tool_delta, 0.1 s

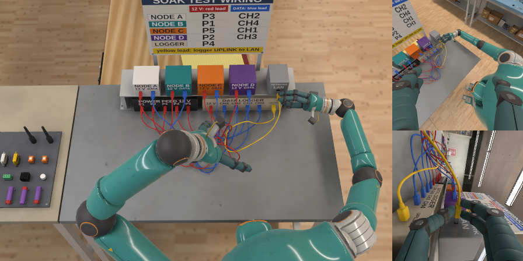R 285 1437 967, -99 -11 12, 9 -98 -17, 6, tips 0 -11 143, 12 13 146, -12 11 145. L 52 1019 544, 48 78 41, 65 0 -76, 126, tips 0 75 145, 12 -74 147, -12 -74 147. Base. Camera 2433, -2 86 50, 100 2 0

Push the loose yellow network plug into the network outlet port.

R492499502500499500494t500512494i500489496m500489496 B500500500
